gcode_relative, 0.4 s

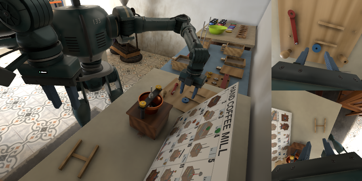R 496 -118 273, 0 -1 -100, -50 -86 1, 40. L 420 404 60, -1 0 -100, 91 41 -1, 53. Base. Camera 804 -62 512, -72 32 -62, 42 91 -2

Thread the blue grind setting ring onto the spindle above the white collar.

T2 G91 G1 X-0.4 Y-0.4 Z-31.6 A0.6 B-0.1 C0.0 S52.8
